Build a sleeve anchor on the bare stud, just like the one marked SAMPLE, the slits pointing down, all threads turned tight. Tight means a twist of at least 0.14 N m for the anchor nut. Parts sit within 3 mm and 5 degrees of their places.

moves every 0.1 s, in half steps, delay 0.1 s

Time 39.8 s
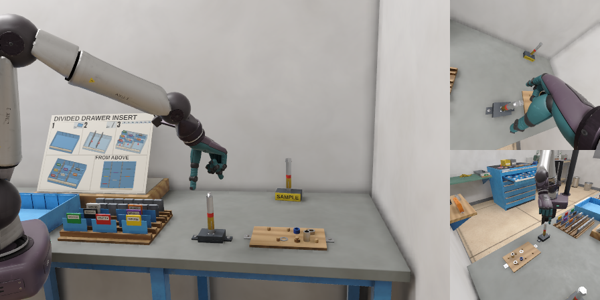C513 R486577500500600500565500576068t515490624i516604624m506543579r490540566l479539560e401486440

Rt500499500
Ri500503499
R500498498502496498500t500513501i500492500m500500499
R513500496502490498500t500516501i500488501
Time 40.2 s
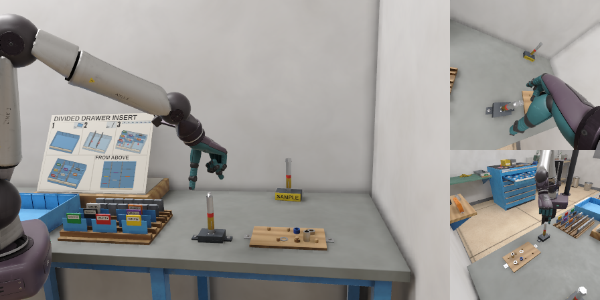C513 R486577500500600500565500576070t515488623i515602625m506544575r490540566l479539560e401486440

R530506493500484500500i500488499
R553518488500480500500t500508496i500489490
R569532487500476500500t501510489i501488483
R584544483500476500500t501511483i501489484
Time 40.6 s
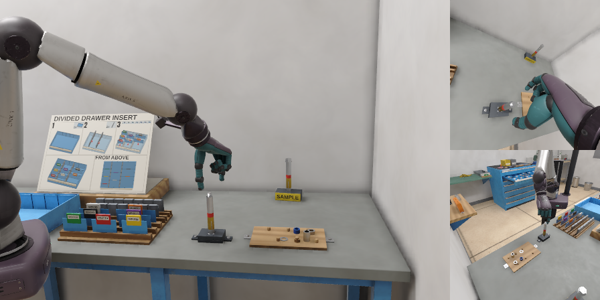C513 R490577499500600500560500580046t515504624i515588623m506544574r490540566l479539560e406488438

R590552482500476500500t500509486i501490491
R594556483500476498500t500510491i500497497
R594558483500476498500t500503497i501495499
R594558483500476498500t501505499
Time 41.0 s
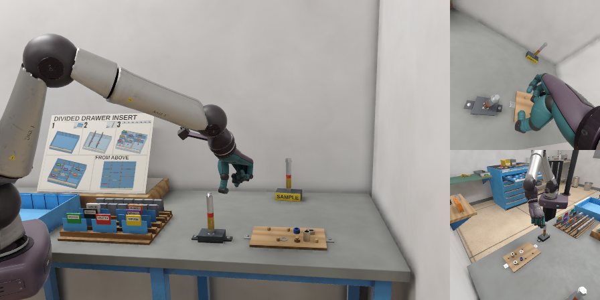C513 R504585497500600500548500588027t516517607i516574608m506544574r490540566l479539560e423497434

R592560484500476500500i500497500
R590562484500476500500t500503500
R588564484500478498500i500497500l500500499
R583564485500478498500t500498500i500499500l500501500
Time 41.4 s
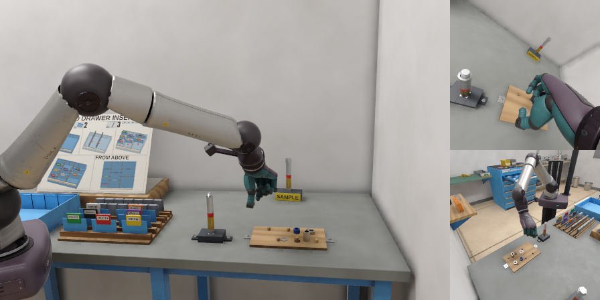C513 R520595495500600500536500593021t517522606i517571607m506544574r490540566l479539560e439512432

R573560485500478498500t500503499i500496499
R558552489500476500500t500501500i500501500l500500501
R542542493500478500500
R525530496500480500500l500499500
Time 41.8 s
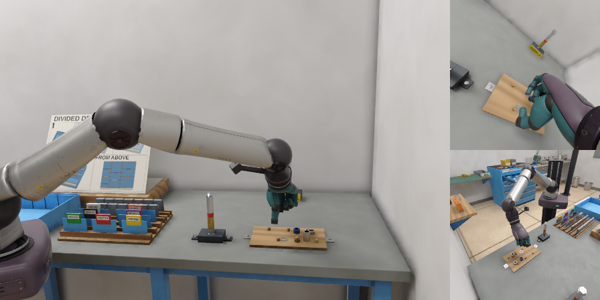C513 R532605492500600500523500597018t516523606i517569607m506543574r490540566l479540560e450529434

R512520498500486498500
R504510499
R500504498500496498500
R498502500
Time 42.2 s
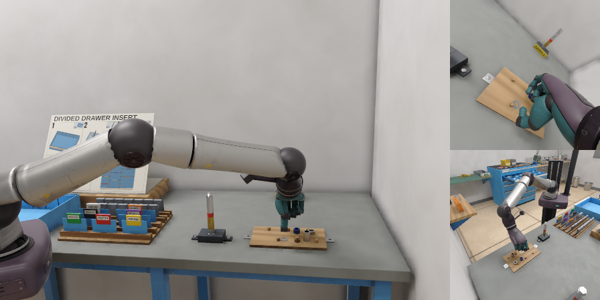C513 R536609492500600500514500599019t516523606i517571607m506543574r490540566l479539560e454537436

R498500500500498500500
hold
hold
hold
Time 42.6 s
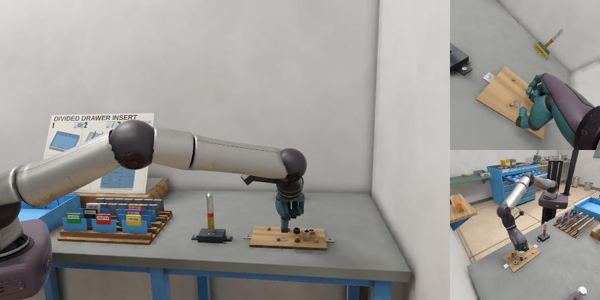C513 R536610492500600500513500599019t516523606i517571607m506543574r490540566l479539560e454538437

R498508500
R496518499
R496528499
R496530497
R498528498
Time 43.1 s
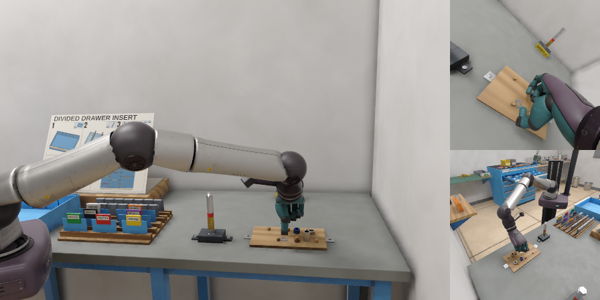C513 R536612492500600500513500599019t516523606i517571607m506543574r490540566l479539560e455539437

R498528498
R498526500
R498522500
R498514500
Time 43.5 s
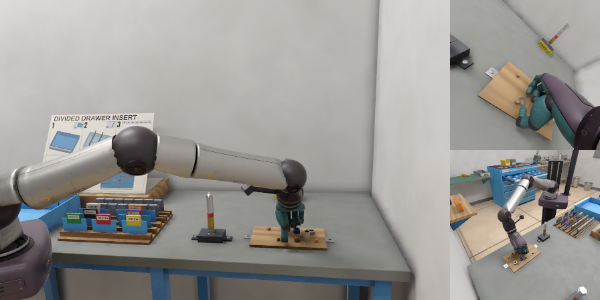C513 R536617492500600500513500599019t516523606i517571607m506543574r490540566l479539560e455541436

R498510500
hold
Ri500500501
Rt501505500i500496501
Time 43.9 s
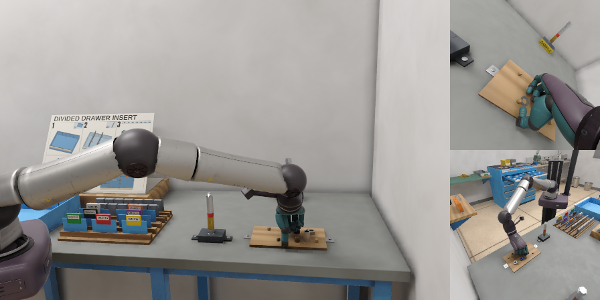C513 R536619492501600500513500599019t516523606i517571607m506543574r490540566l479539560e456542436

hold
Ri501496501
Ri500496500
Rt500501500i500496500
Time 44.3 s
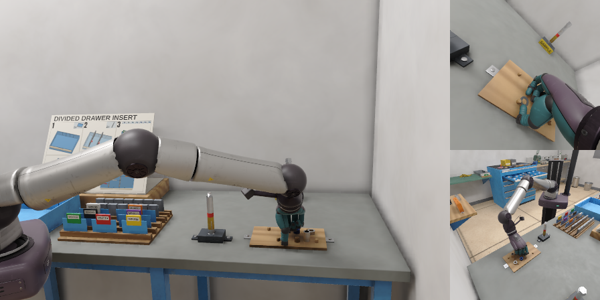C513 R536619492501600501513499599013t517528606i518567607m506543574r490540566l479539560e456542436

Rt500497500i500496500
Ri501496501
Ri501496501
hold
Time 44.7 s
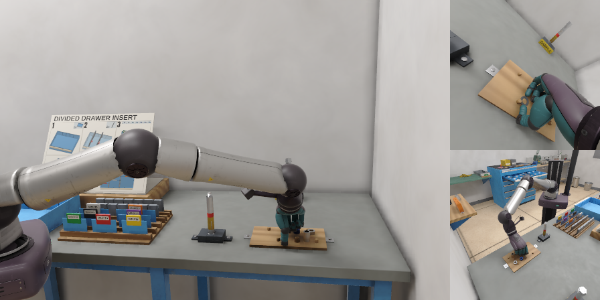C513 R536619492501600501513499599012t517526606i518563607m506543574r490540566l479539560e456542436

Ri500496501
Ri500496500
Ri500496500
Rt500499500i500496500
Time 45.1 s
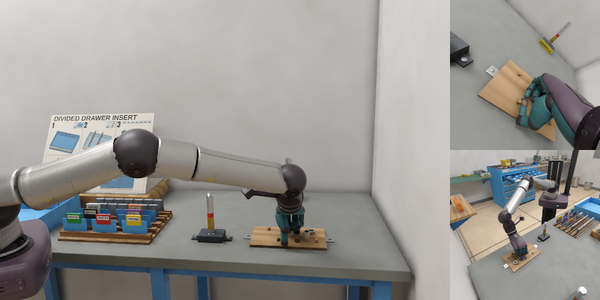C513 R536619492501600501513499599011t517525606i518559607m506543574r490540566l479539560e456542436

Rt500501500i499500500
Rt500503499i500498499m500500499r500500499l500501499
Rt500506498i500496498m500500497r500500497l501500497
Rt500506498i501494497
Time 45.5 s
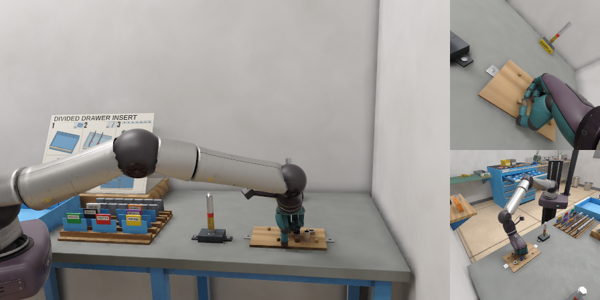C513 R536619492501600501513499599011t517526606i518559607m506543574r490540565l478539559e456542436

Rm500500497r500500497l501501497
Ri501493497m500500497r500500497l501501497
Rm500500497
Rm500500497r500500497l500500498
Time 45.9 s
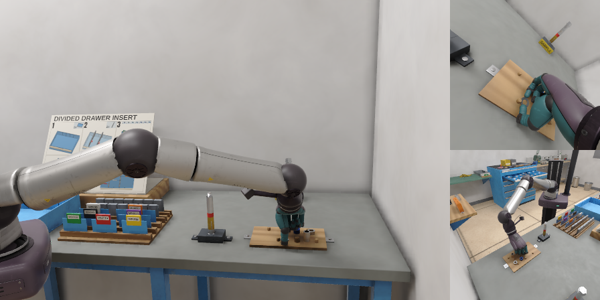C513 R536619491501600500513500599009t518528607i518561608m506543569r490540561l479540555e456542436

hold
Rm500500497r500501497l500500498
hold
Rm500500497l500501498
R498496502500502500500
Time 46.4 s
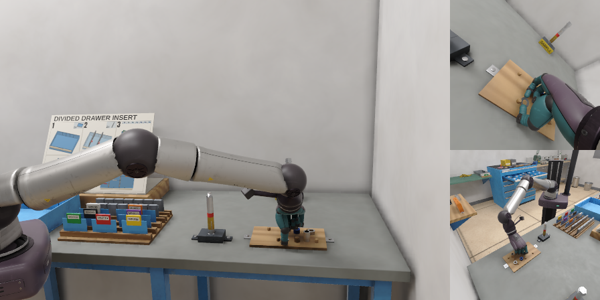C513 R536619491501600500513500599009t518528607i518561608m506544565r491541558l479540553e456542436

R498488502500504500500m500501498r499501499
R496482501500506500500
R494474499500506500500m500501499l500501499
R484464499500508500500r500501499
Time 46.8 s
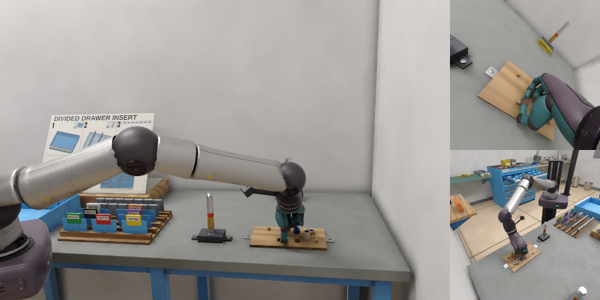C513 R536617492500600500515500599010t518528607i518561608m506544563r490541557l478541552e455541436

R473456504
R452444508500506500500
R433434512500506500500
R413424514500506500500
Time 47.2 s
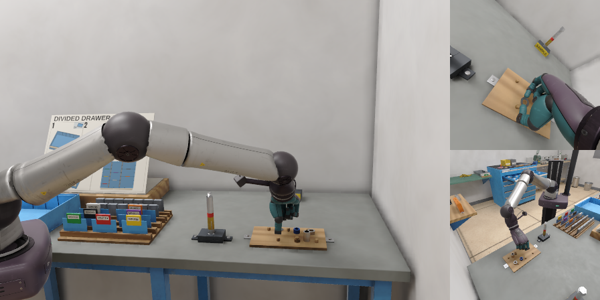C513 R531610493500600500519500598010t518528607i518561608m506545563r490542556l478542551e452533434

R398418516500508500500
R388416518
R383418520500506502500
R383422520500506502500
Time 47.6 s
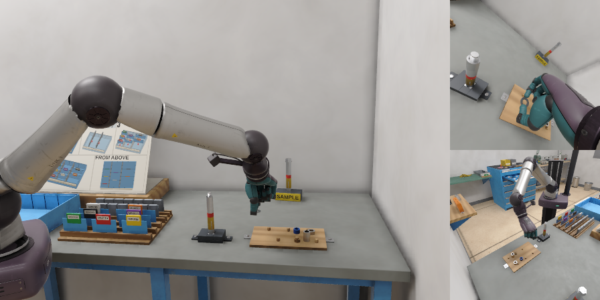C513 R516597495501600500522500597010t518528607i518561608m506545563r490542556l478542551e441515430

R383424520500506502500
R392432519500506500500
R402442517500506500500
R421458514502506500500
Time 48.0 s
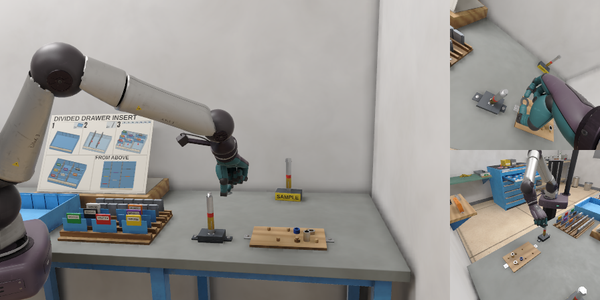C513 R497586499501600500526500597010t518528607i518561608m506545563r490542556l478542551e426500430

R440470511502506500500
R459482505500506502500
R473490504500506502500
R484496501500506502500
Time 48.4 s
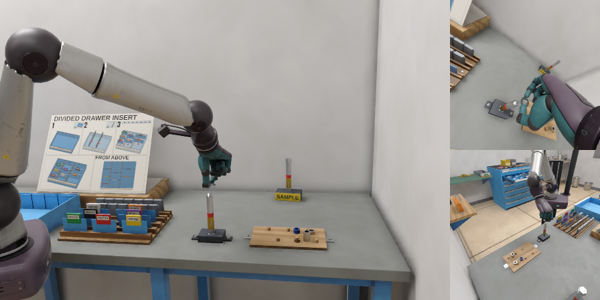C513 R488581500500600500529500596010t518528607i518561608m506545563r490542556l478542551e415493430

hold
R494500499
Rt499503498r500501499
hold
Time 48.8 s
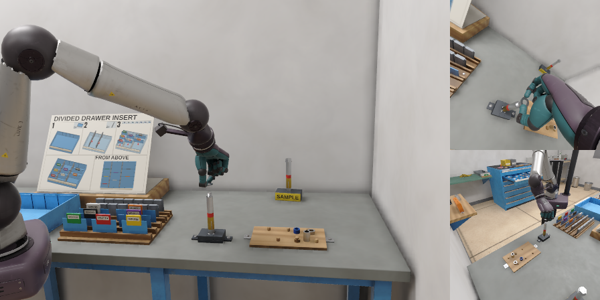C513 R486581501500600500531500595010t518528607i518561608m506545563r490542556l478542551e413492431

hold
hold
R500506500
R500512500
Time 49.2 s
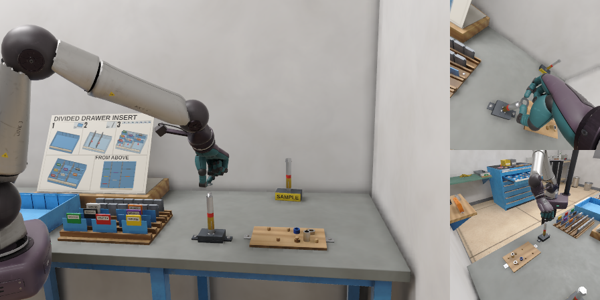C513 R486581501500600500531500595010t517528608i518561608m506545563r490543556l478542551e413492431

R500520500
R498520500
R498518500
R498512500
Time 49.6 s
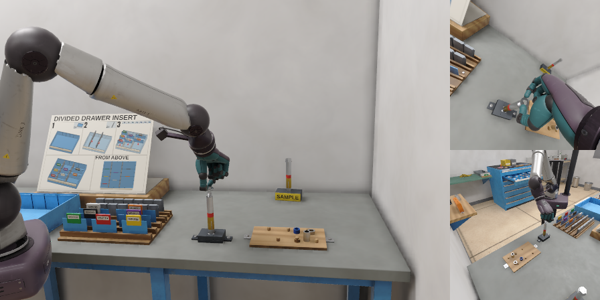C513 R487584501500600500531500595010t517528608i518561608m506545563r490543556l478542551e415493431

R498508500
R498506498
R498506498
R498506498
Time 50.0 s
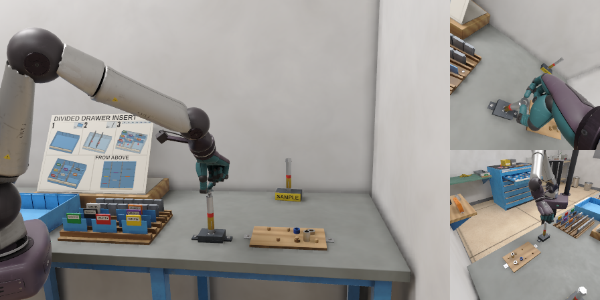C513 R487585501500600500531500595010t517528608i518561608m506545563r490543556l478542551e416493431

R498506498
R498508500
R498508500
R498510500
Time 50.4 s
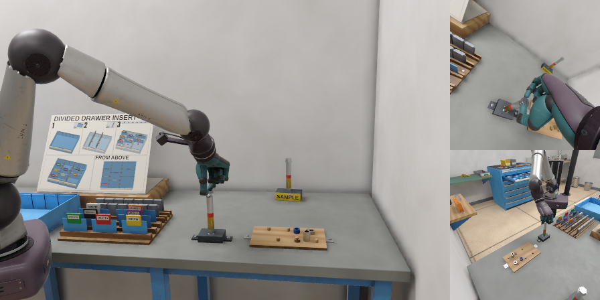C513 R487587501500600500531500595010t517528608i518561608m506545563r490543556l478542551e416494430

R498510498
R498510498
R498508498
Rt499502497i501494497
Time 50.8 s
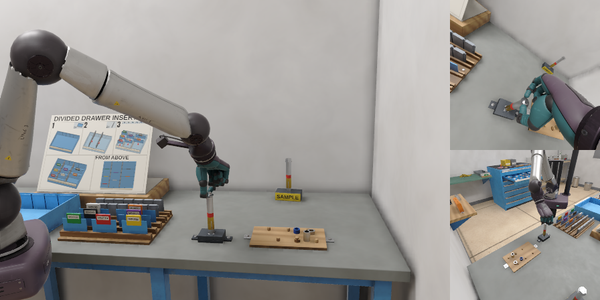C513 R487589501500600500531500595010t517528608i518561608m506545563r490543556l478542551e417494430

Rt499501499i500498499
Rt500499500i500501500
Rt500497500i500503500
Rt500494501i499506500
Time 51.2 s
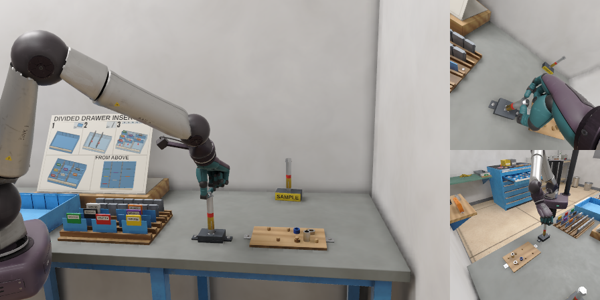C513 R487589501500600500531500595010t517527607i518561608m506545563r490543556l478542551e418494430

Rt500495500i499510500m500499505r500498504l500498504
Rm500498507r500499503l500499503
Rt500500499m500498508r500498507l501498506
Ri500501499m500500506r500499504
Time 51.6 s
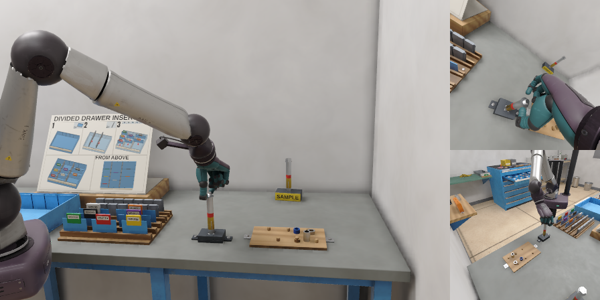C513 R487589501500600500531500595020t517522607i517571608m506543568r490542559l478540554e418494430

Rm500501504l500500503
Rm500501503r500500502l500500502
Rr500500502l500500502
hold
Rr500500502
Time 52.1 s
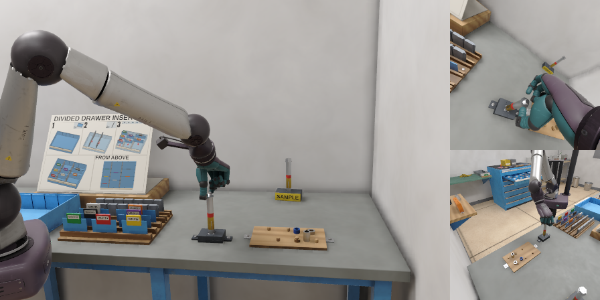C513 R487589501500600500531500595019t517523607i517571607m506544574r490540564l478539559e418494430

Rr500500502
R498494500
R498482500
R498468500
R498454498
R498448498
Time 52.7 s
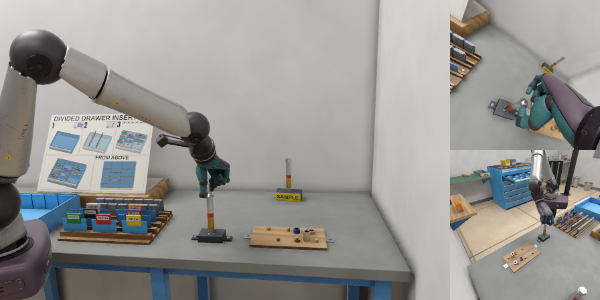C513 R487587501500600500531500595019t517523607i517571607m506544574r490540566l478539559e416494430

R498446498
R498454500
R498466500
R498478500
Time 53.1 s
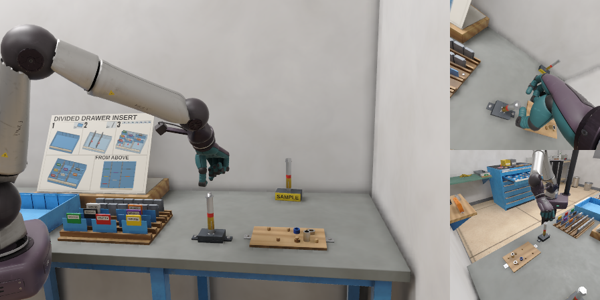C513 R487579501500600500531500595019t517523607i517571607m506544574r490540566l478539559e413491431

hold
hold
hold
hold
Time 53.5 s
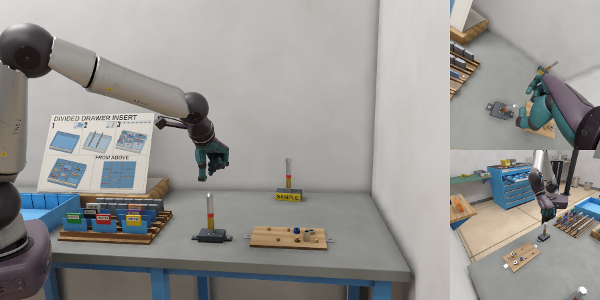C513 R486576501500600500531500595019t517523607i517571607m506544574r490540566l478539559e411491431

Rt500500501i500501503m500500501
Rt501495508i500508511m499501512
Rt502483516i501521517m499514535
Rt499472515i503530513m499537546
Rt500471508i506525505m501558537
Rt499481502m501544518
